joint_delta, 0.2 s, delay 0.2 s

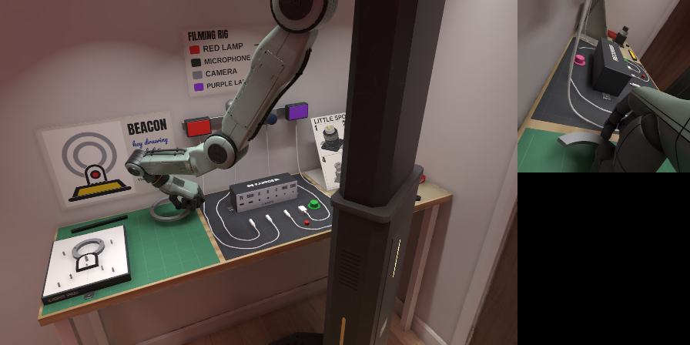R joints -13 26 54 -25 -111 156, 541 -2 824, 9 -15 -98, -78 -62 3, 1, tips 23 41 128, 26 68 131, 8 54 76, -14 50 68. Torso joints 777. Base. Camera -313 674 1493, 55 -70 -45, -80 -60 -3

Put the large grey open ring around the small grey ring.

R496489543494486480499t501508497i501493496m500500500r500500500
